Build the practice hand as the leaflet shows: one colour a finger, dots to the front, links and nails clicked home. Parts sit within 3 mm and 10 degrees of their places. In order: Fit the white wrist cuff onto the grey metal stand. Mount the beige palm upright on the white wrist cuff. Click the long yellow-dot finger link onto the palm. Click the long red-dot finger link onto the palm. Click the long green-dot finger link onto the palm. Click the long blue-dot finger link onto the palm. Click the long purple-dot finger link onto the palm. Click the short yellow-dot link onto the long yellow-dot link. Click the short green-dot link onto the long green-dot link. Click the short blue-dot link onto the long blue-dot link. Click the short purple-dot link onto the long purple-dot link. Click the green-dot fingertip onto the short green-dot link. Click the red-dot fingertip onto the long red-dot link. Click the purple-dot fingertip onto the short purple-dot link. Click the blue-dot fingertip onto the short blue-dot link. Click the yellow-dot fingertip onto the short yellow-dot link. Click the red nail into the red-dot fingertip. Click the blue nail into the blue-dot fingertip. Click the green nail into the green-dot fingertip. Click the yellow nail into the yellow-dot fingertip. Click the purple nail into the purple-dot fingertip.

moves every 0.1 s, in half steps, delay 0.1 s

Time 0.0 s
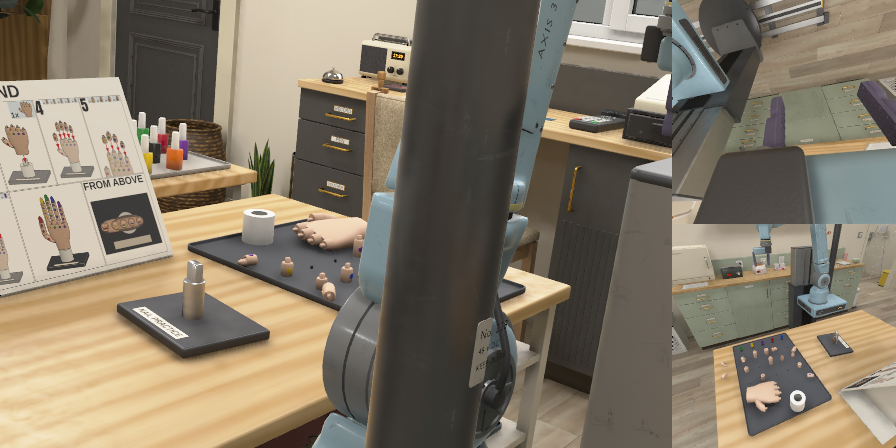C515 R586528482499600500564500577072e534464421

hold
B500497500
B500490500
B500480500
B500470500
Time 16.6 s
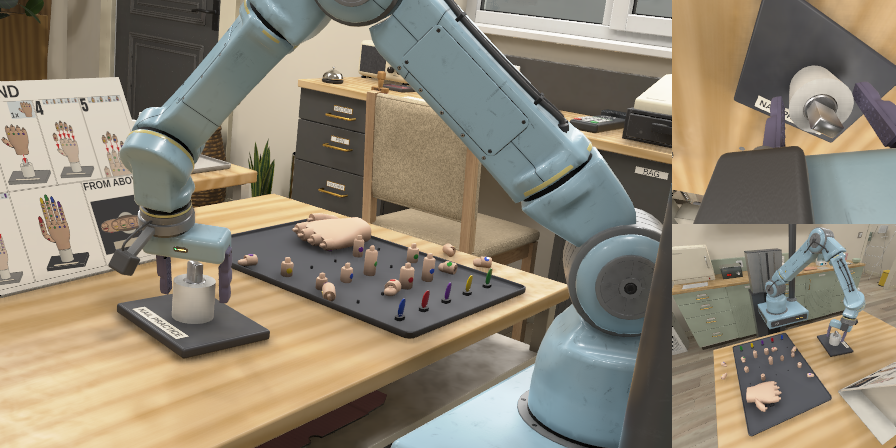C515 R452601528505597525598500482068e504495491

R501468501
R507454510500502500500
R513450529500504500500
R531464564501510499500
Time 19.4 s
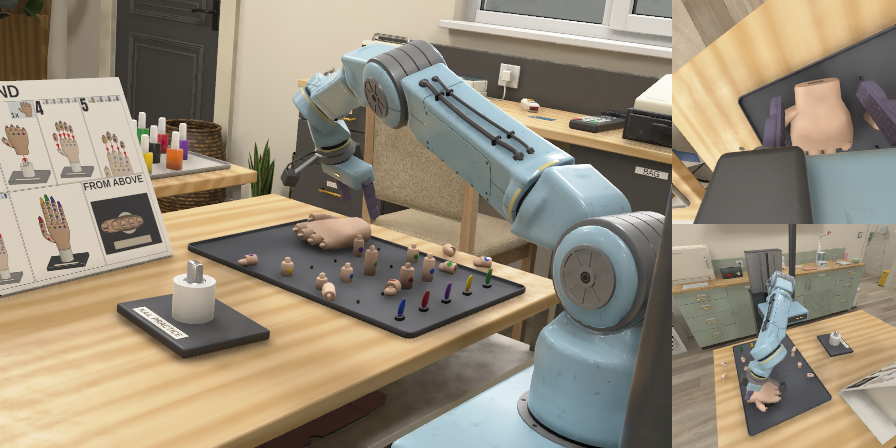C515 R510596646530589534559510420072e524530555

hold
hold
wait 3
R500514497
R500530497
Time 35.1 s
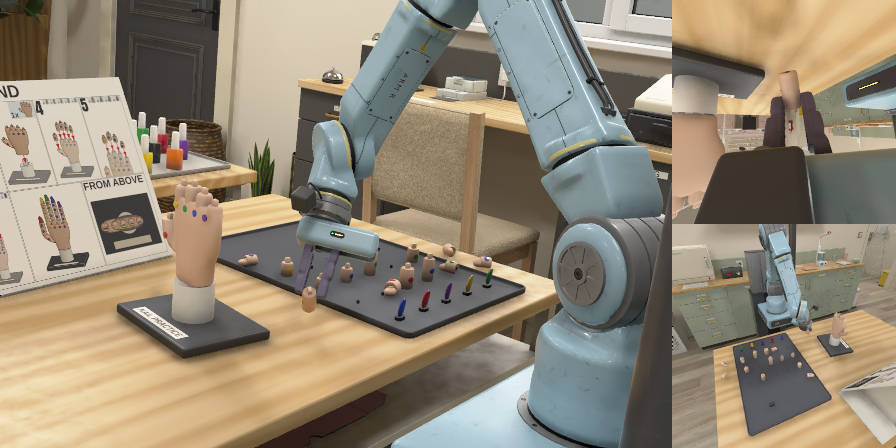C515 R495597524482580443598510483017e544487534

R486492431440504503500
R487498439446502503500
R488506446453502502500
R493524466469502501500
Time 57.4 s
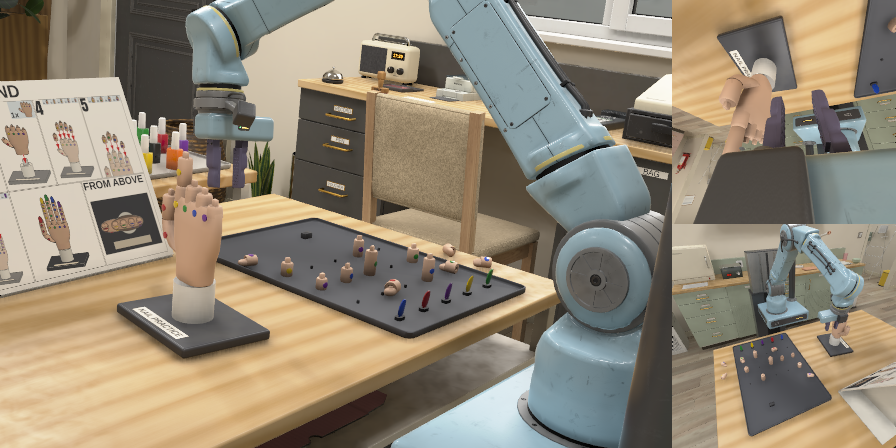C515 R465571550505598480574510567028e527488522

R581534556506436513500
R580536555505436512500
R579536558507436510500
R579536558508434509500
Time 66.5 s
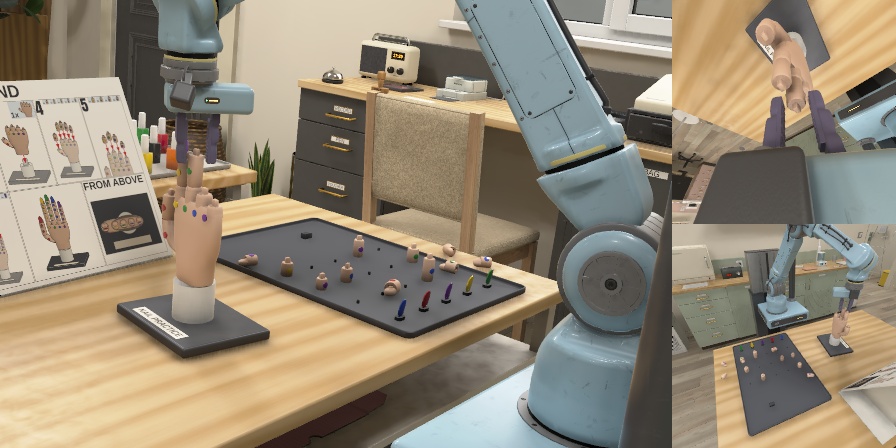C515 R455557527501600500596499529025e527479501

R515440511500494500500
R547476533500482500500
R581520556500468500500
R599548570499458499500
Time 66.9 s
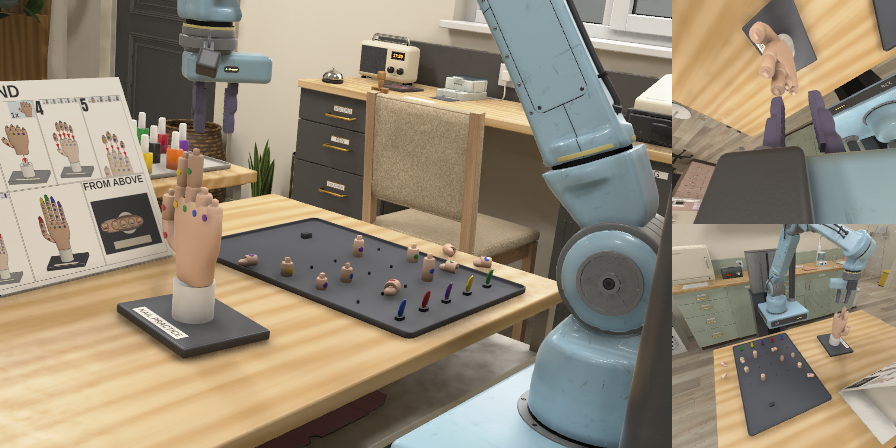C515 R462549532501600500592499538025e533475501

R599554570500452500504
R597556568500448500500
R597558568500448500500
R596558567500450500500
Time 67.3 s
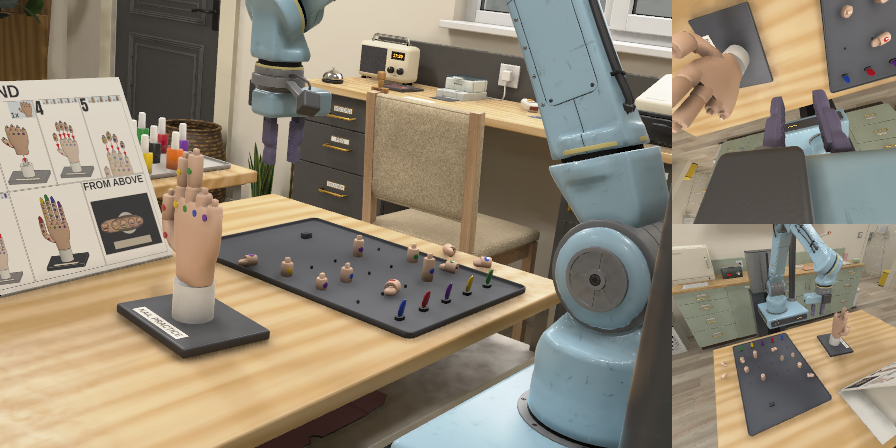C515 R483561547500600500573500569029e543472506

R599558567500450500500
R599558567500448500500
R596558567500448500500e538514554
R597560568500448500500e541518560
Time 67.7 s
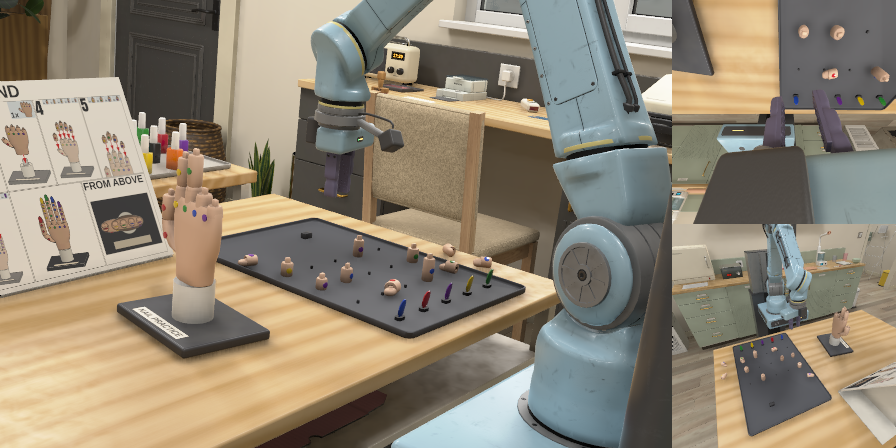C515 R504574561499600499541501591029e551473515

R599560570500450500500e542522561
R597560568501450499500e544526563
R593558567501450499500
R588552561500456500500
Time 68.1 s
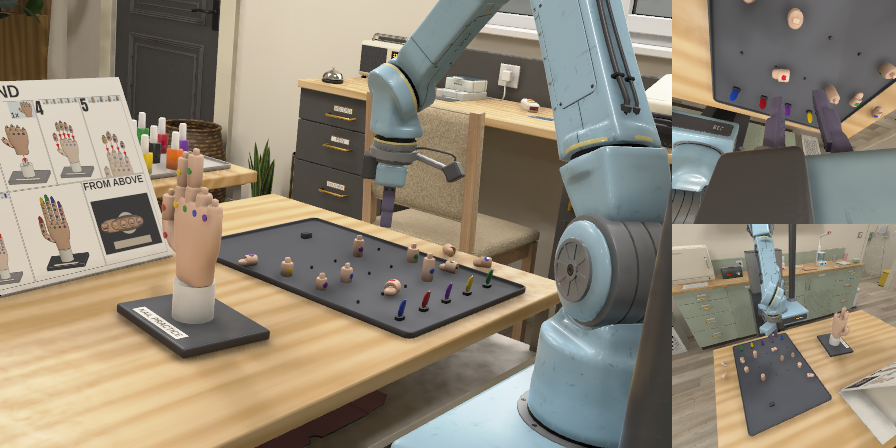C515 R525587577500600499505501600029e560478529

R580548555500464500500
R563538543500478500500
R545528532501490501500
R529516520
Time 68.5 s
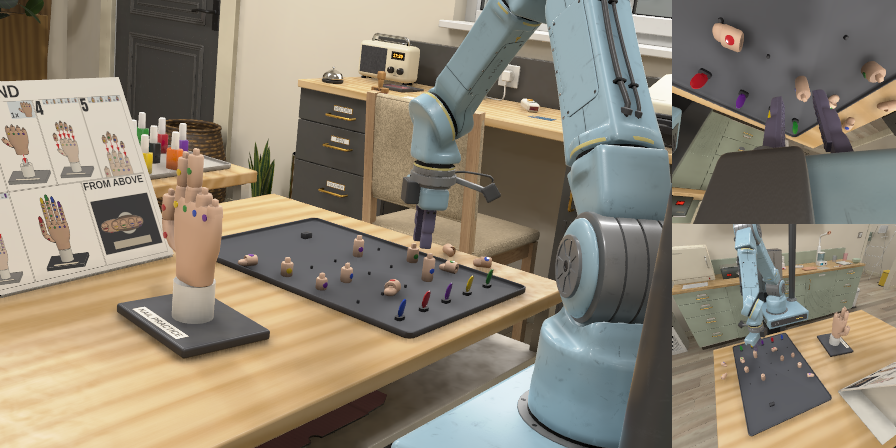C515 R541596587499600499482501598029e570484540

R515508511501498499500
R507504505
R501502501500500500500
hold
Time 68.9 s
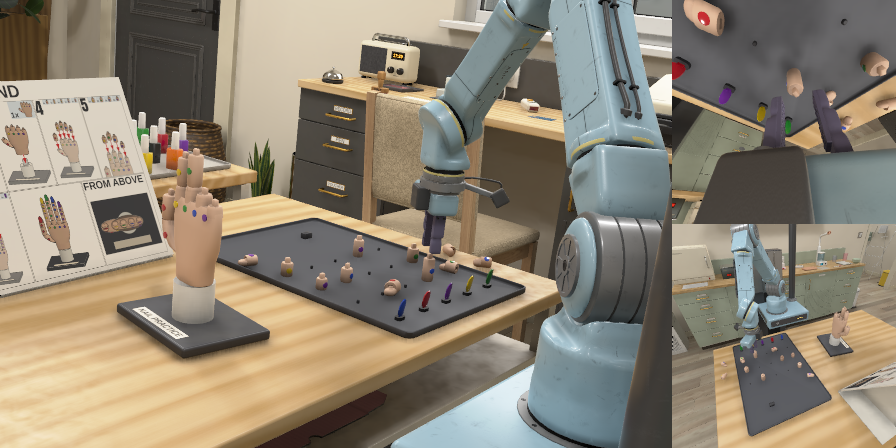C515 R544598590500600500480500598029e572486542

hold
R499516501
R499530501
R500534503
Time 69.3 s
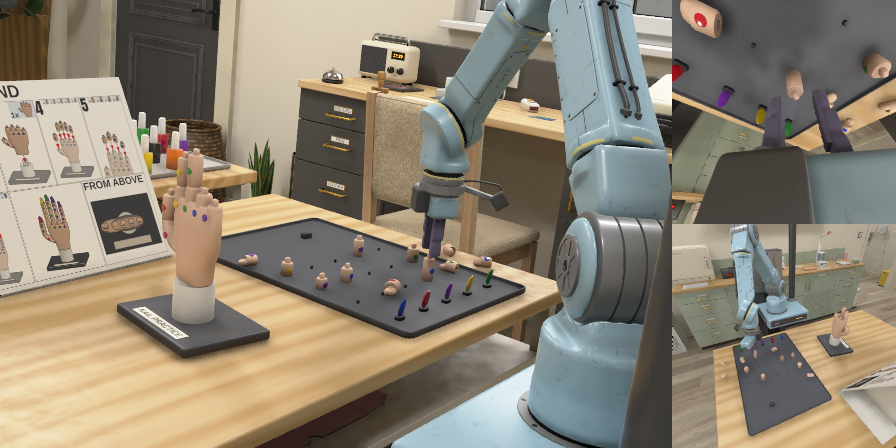C515 R544600590499600500481500598029e572487543

R498528504
R500516506
R498506504
hold
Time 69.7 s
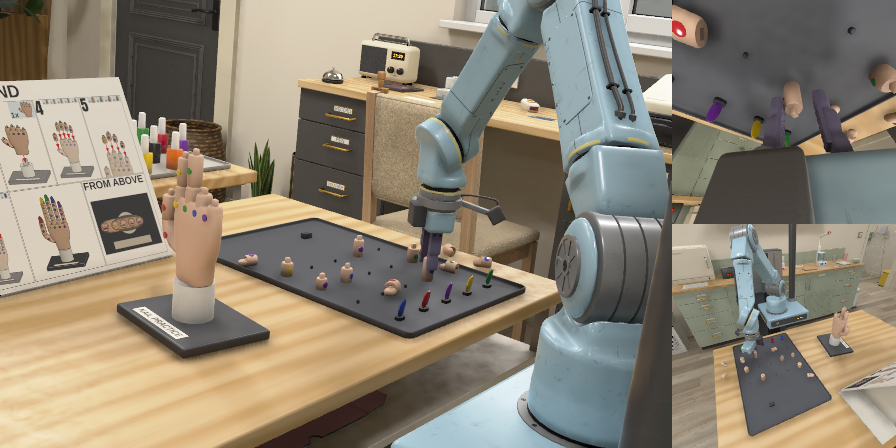C515 R543605591499600499481500598029e570490547

hold
R500500500500500500471
hold
hold
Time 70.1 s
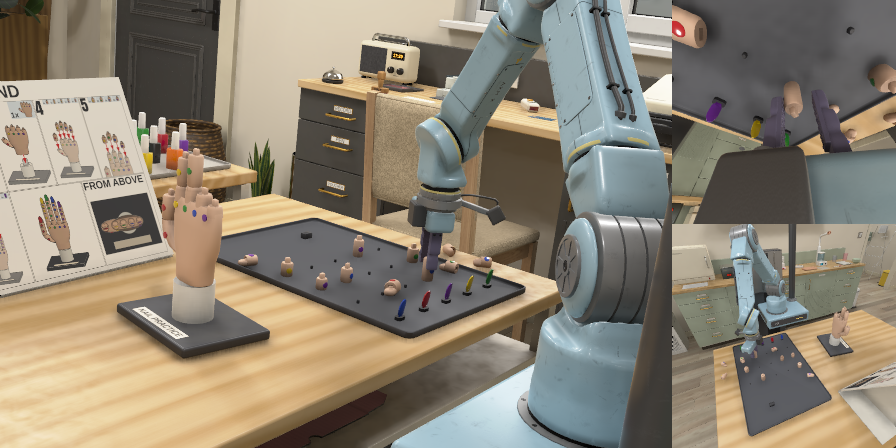C515 R543605591499600500481500598024e570490547

hold
hold
hold
hold
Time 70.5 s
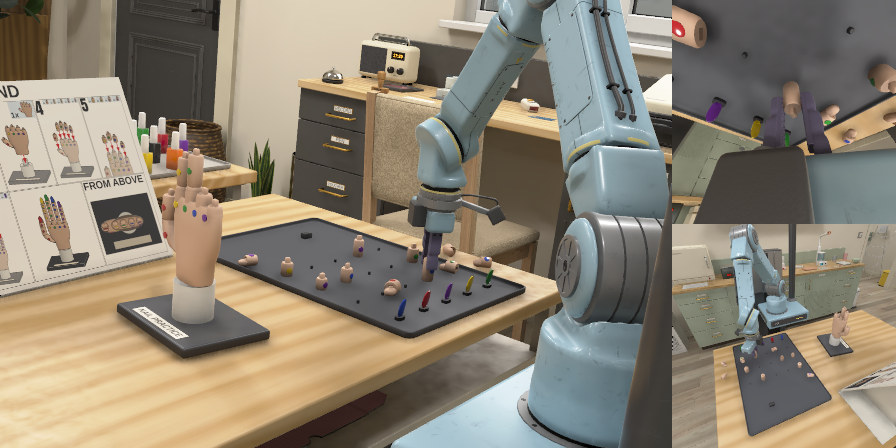C515 R543605591499600500481500598017e570490547

hold
R500488500
R497474500500502500500
R489456491500506500500
R476444479500510500500
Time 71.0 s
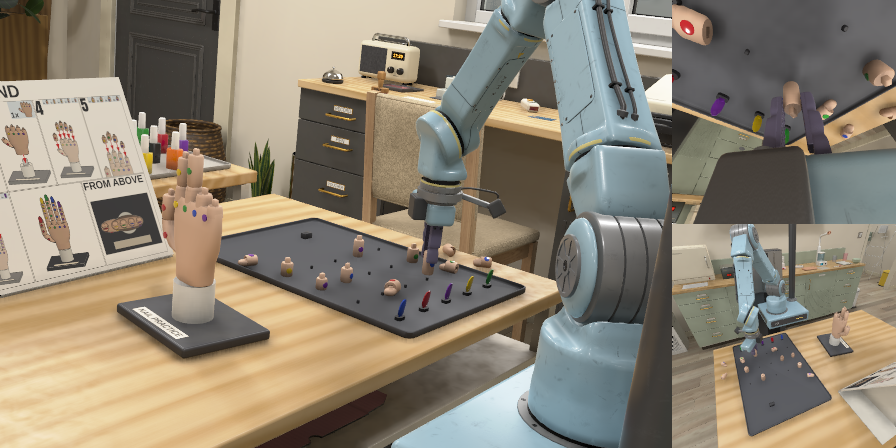C515 R543601590499600500482500598017e571489545

R448438458500524500500
R425438441500536500500
R411440429499546499500
R407440425499550499500
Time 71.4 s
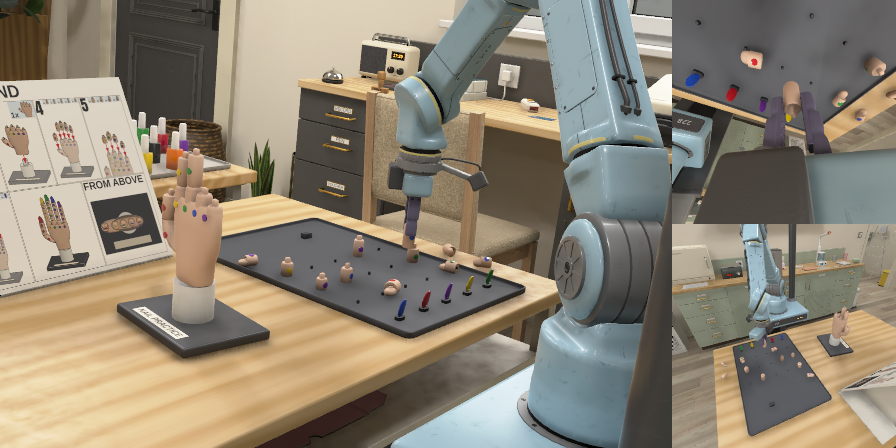C515 R530588580499600500503500600017e565481534

R407440425500550500500
R404440425500550500500
R404442425499552501500
R404444425499552501500
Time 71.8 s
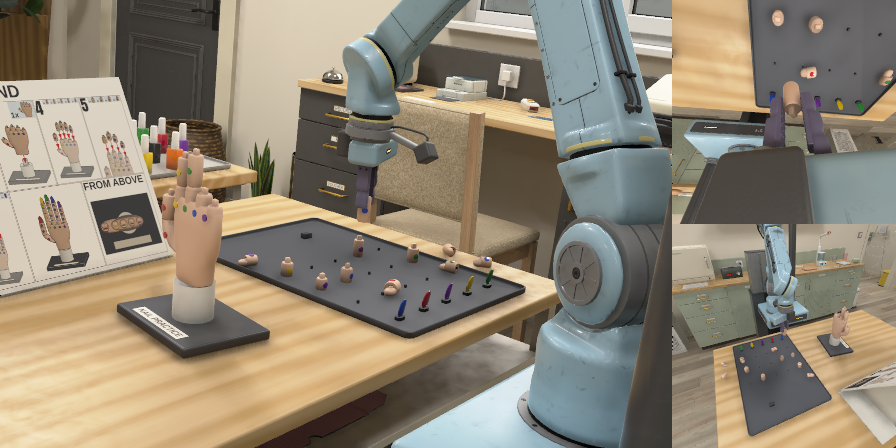C515 R510575564500600500540500592017e556474519

R406444423500550500500
R405444422500550500500
R404446425500550500500
R406446426499552501500
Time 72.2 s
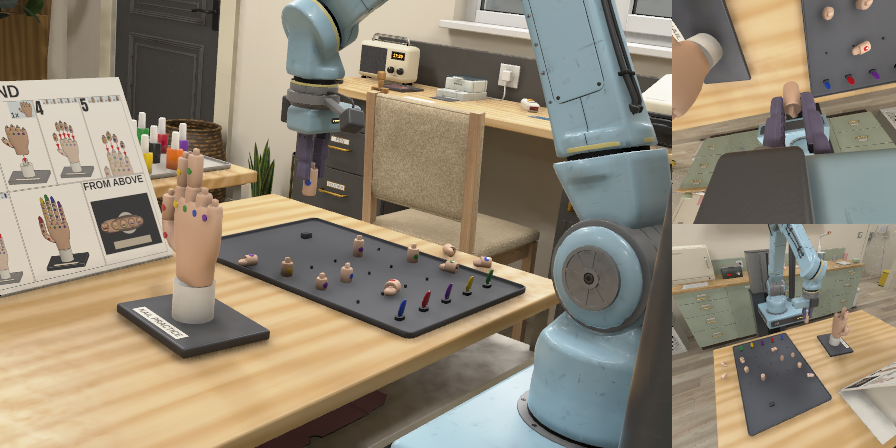C515 R490563547500600500571500570017e549471507

R403448423499552501500
R404450425497550500500
R410456428500542500500
R421470437500532500500
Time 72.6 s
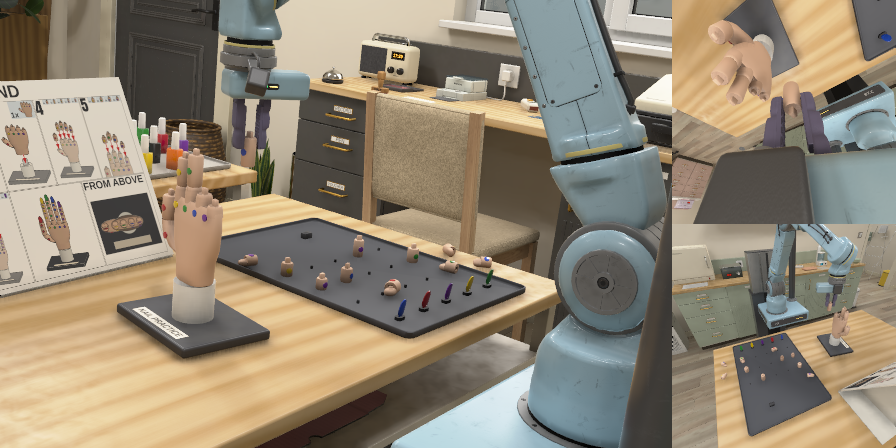C515 R469551531500600499592500539017e541472500

R448500458499518501500
R477530483499508501500
R494534497
R499522499
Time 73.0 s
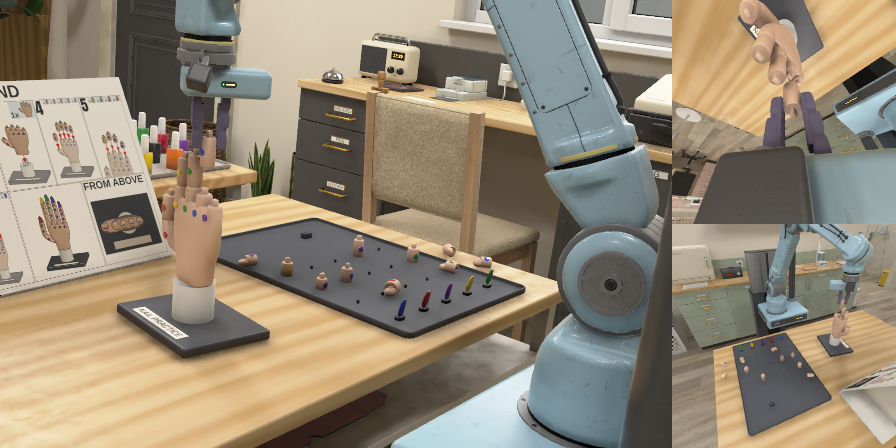C515 R460553523500600499596500527017e534475498

hold
hold
hold
R500508500500502500500
R500514500
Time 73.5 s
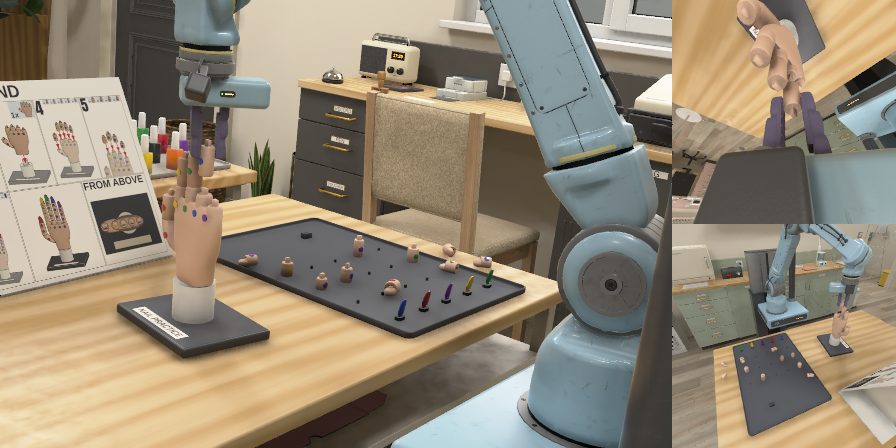C515 R460555523500600499596500527017e533475498

R500516500501502499500
R500514500
R500512500500496500500
R503510500500492500500
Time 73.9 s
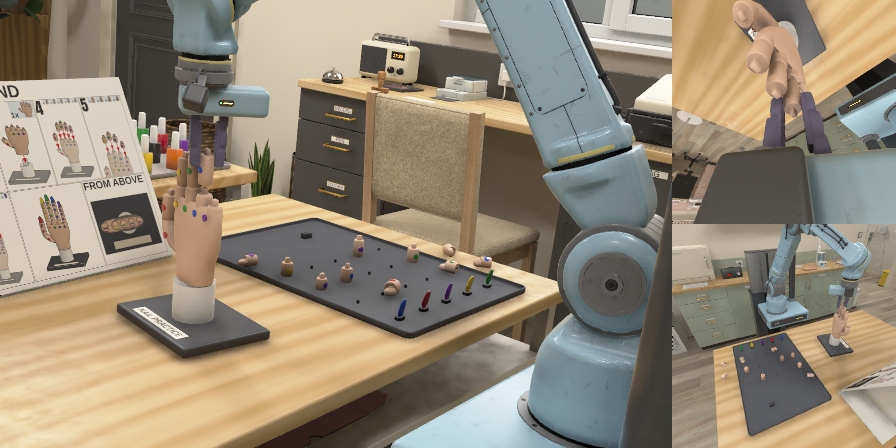C515 R460558523500600500597500526017e532476498

R501506501500494500500
R499504501
R499506501500508500500
R499506501500516500500
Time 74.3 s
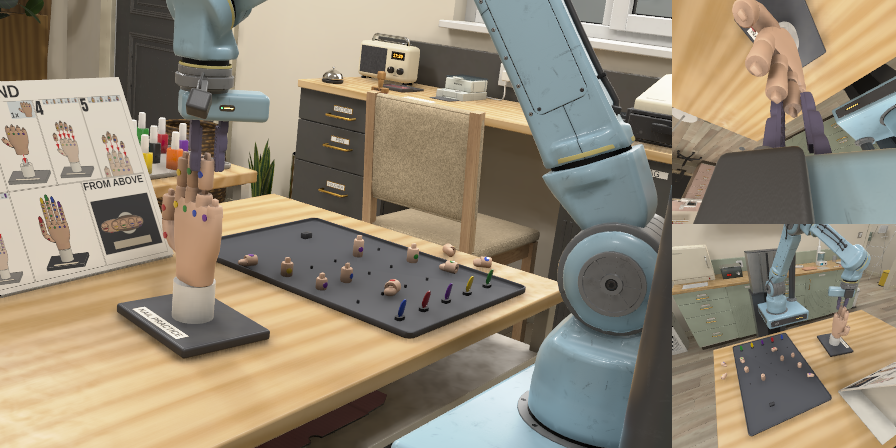C515 R460559523500600500596500530017e531476499

R499506499500512500500
R499508499
R500512500500496500500
R500510500500492500500
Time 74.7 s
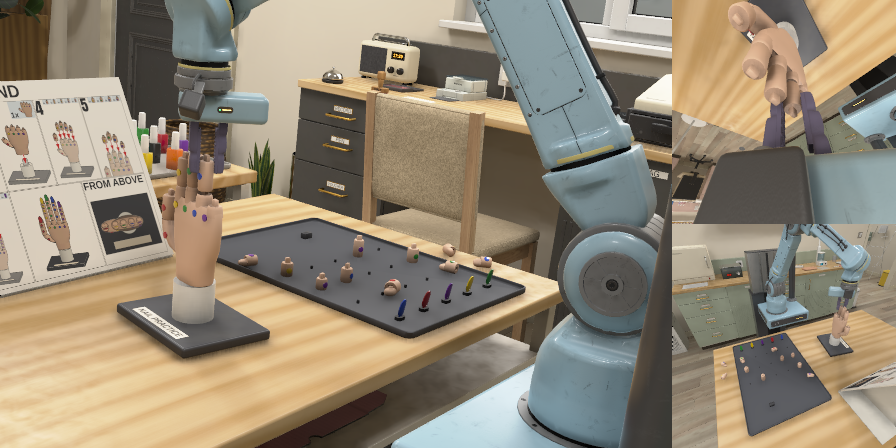C515 R460560523500600500597500522017e531476499

R501512501
R501516501
hold
hold
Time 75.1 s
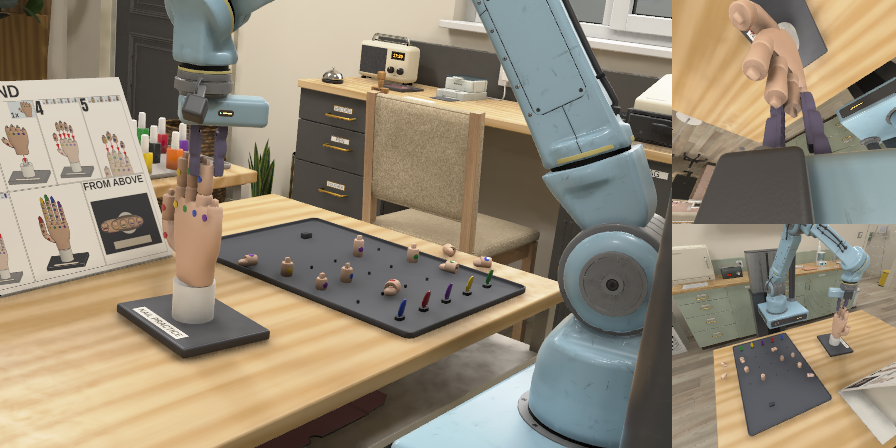C515 R460561523500600500597500526017e531476499

R500508500
R500502500500500500510
R501500501500500500508
R501500501
hold
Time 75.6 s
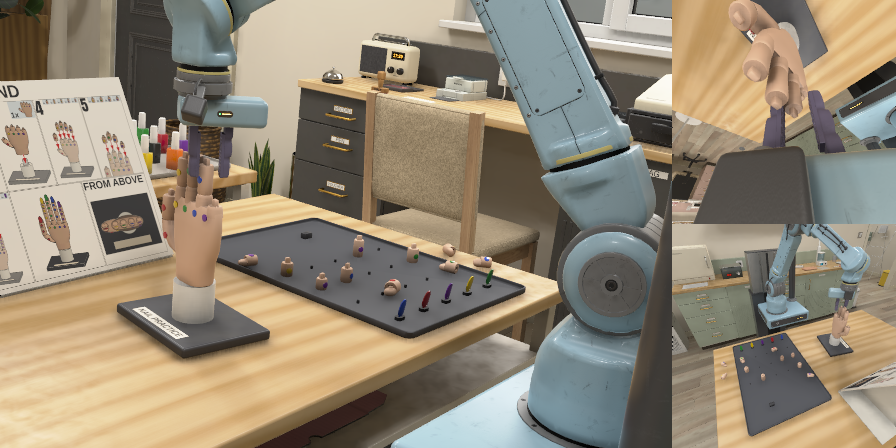C515 R460561523500600500597500526026e531476499

hold
R499500501
R494500500
hold
hold
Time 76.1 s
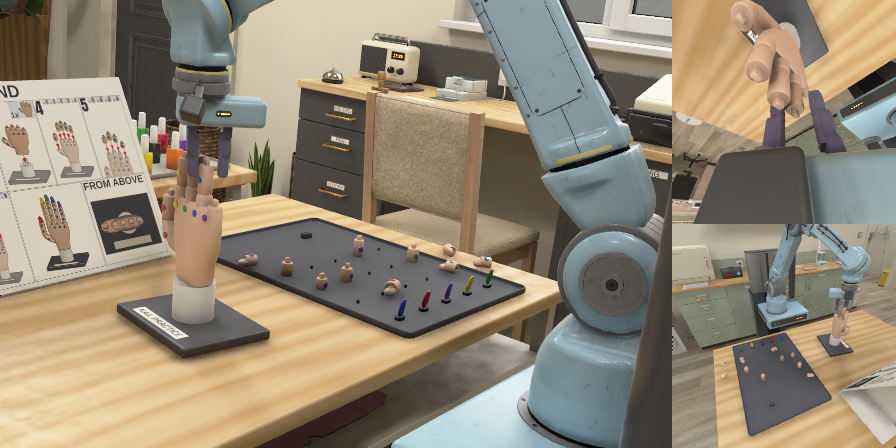C515 R459561523500600500597500526025e530477499

hold
R500484500
R500466500
R503446503
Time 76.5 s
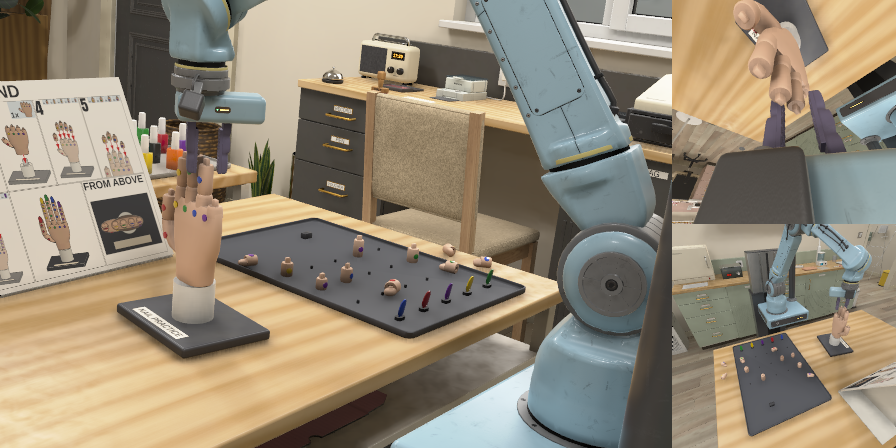C515 R459558523500600500597500526025e530476499

R508440515500494500500
R530474548500482500500
R553522582500470500500
R563550599500460500500
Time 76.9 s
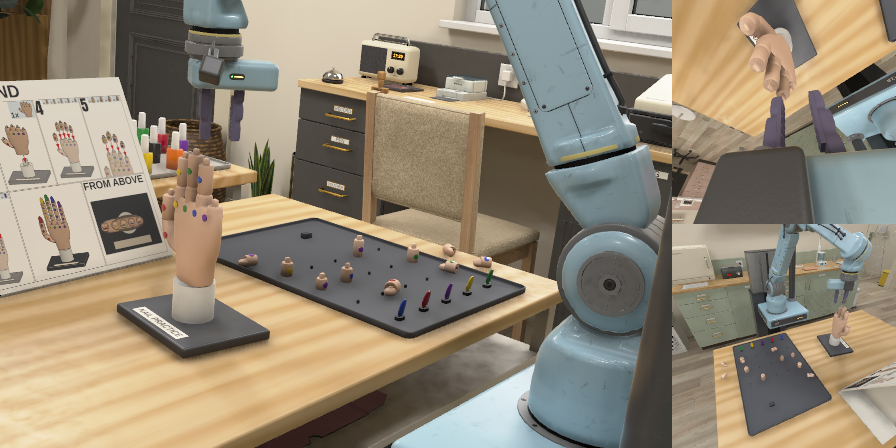C515 R463551530500600500594500535025e535474499

R563554599499454501500e523508558
R563556599500452500500e521512565
R565558601500454500500e517516563
R565558598500454500500e517520563
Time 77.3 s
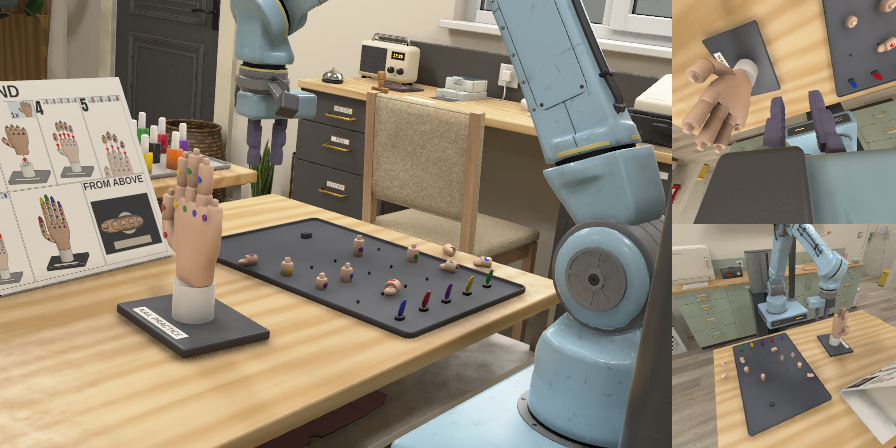C515 R477563551500600499577501564025e539476511

R563560599500452500500
R562560598500452500500
R561558596501454501500
R562558598501454501500
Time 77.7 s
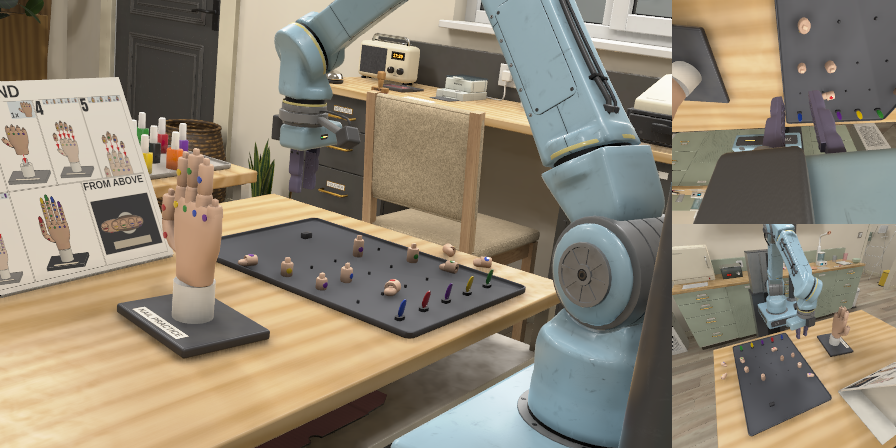C515 R491576573500600498550501587025e543481526

R563560599501452499500
R562560598501452499500
R561558593501454501500
R558554588501460501500
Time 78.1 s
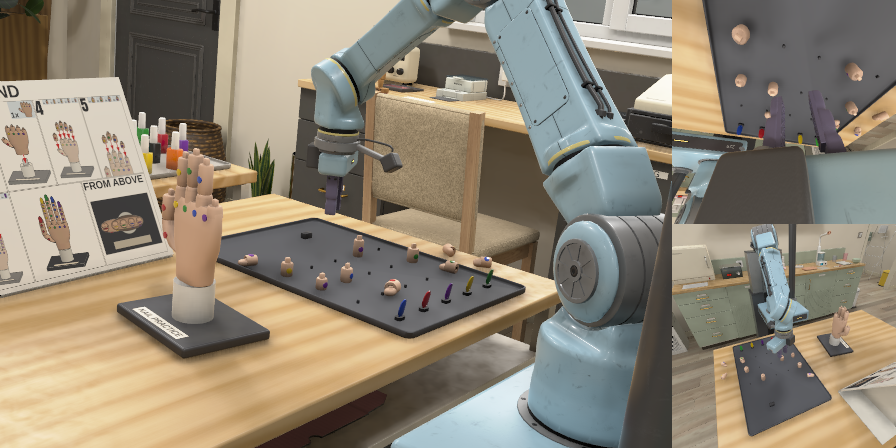C515 R504589594500600499516501599025e549491542

R550548579500468500500
R538538563500480500500
R529528547500490500500
R518516529
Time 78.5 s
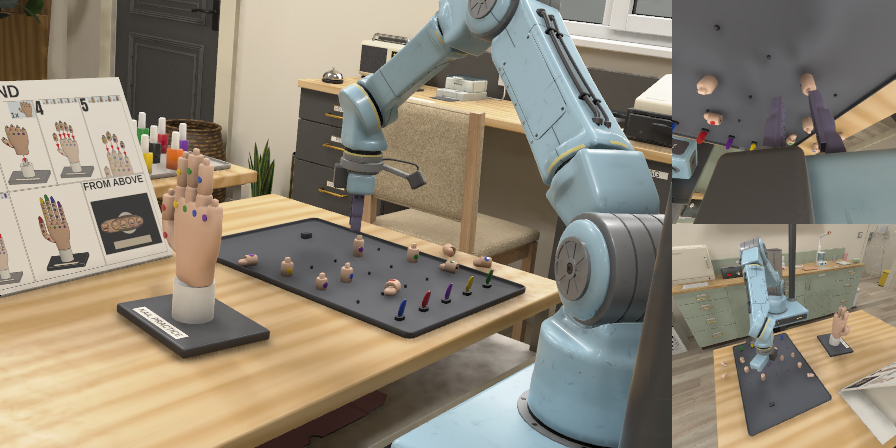C515 R514598610499600499496501600025e555502554

R511510515
R505504506
hold
hold
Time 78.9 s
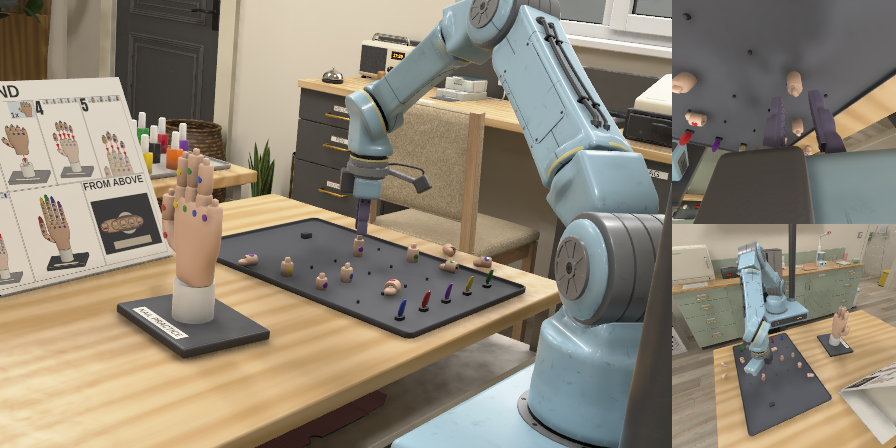C515 R516600613500600499495501600025e556505557

hold
R499516501
R499532501500498500500
R498536504
R500528506
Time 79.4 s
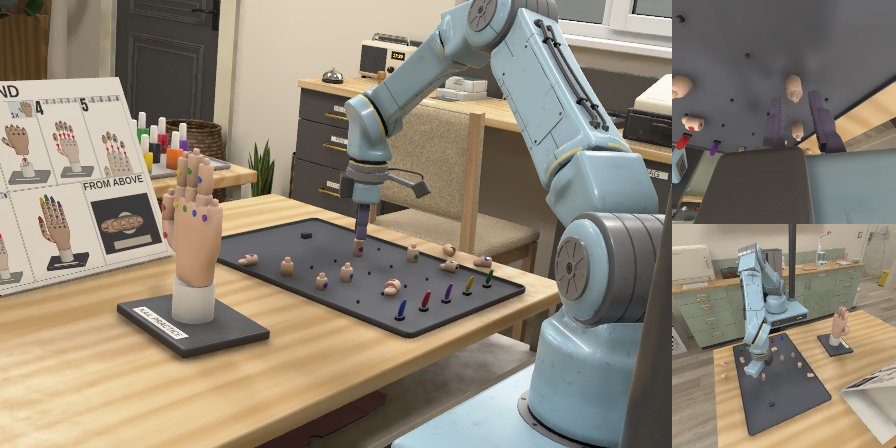C515 R516603613500600499494501600025e556507558

R500514506
R500504503
R500500503
R500500503500500500475
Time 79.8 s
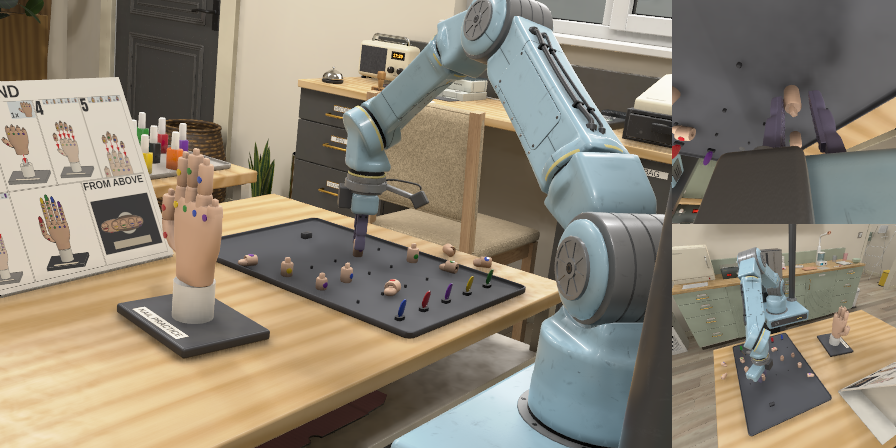C515 R516607614500600499494501600025e555510559

hold
hold
hold
R500502500
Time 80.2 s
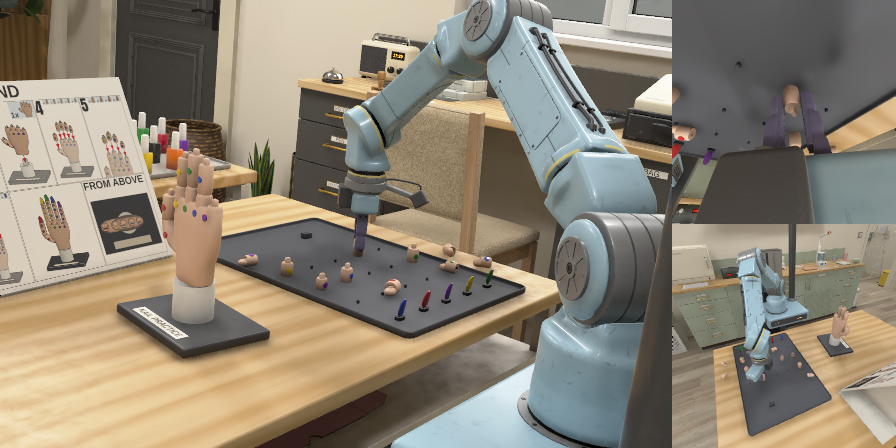C515 R516607614500600499494501600017e555510560

hold
hold
hold
R500490500
R499474499
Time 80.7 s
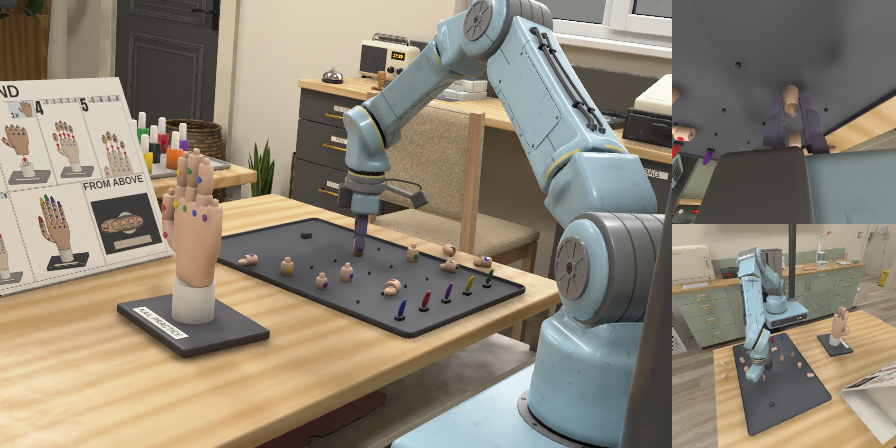C515 R516607614500600499494501600016e555510560

R492454485501504501500
R483444469500510500500
R467438440500522500500
R453438416500534500500
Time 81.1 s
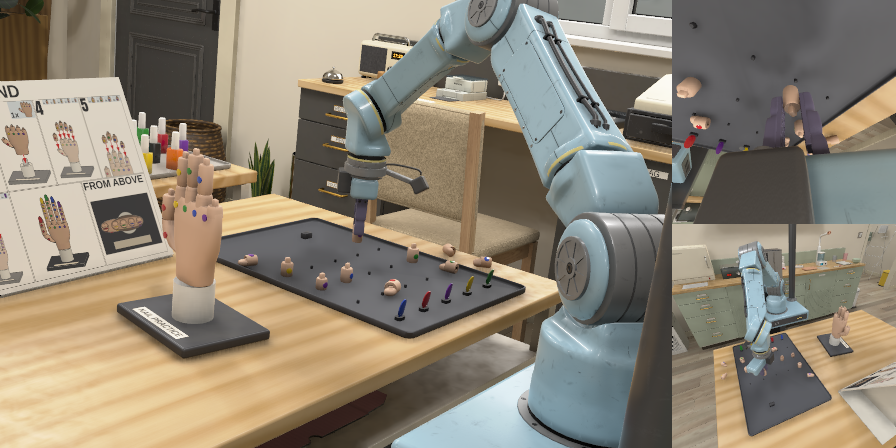C515 R514598611499600499498501600016e555504555

R445438398500540500500
R441438394499544499500e474438424
R440440392499546499500
R441442394499546499500
